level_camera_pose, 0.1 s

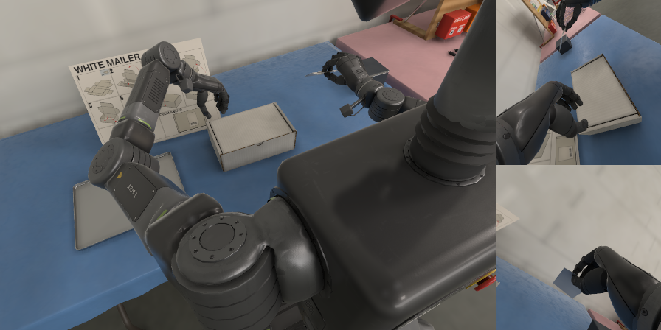R 217 489 758, -38 53 76, -24 -85 48, 0, tips 17 43 123, 21 54 124, 3 50 120, -13 65 121, -27 67 109. L -131 536 650, 2 100 -3, -86 0 -51, 30, tips 15 -24 124, 21 -69 125, 4 -69 125, -13 -70 122, -27 -72 109. Base. Camera 1454, -5 77 63, 100 6 0
R554622440462553576476415548000t500500500i500500500m500500500r500500500l500500500 L467634412502600497414500449030t500500500i500500500m500500500r500500500l500500500 B500500500

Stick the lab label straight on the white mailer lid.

R542622433462553576476415548000t502522490i499487494m502491494 L467634412501600497414500449029
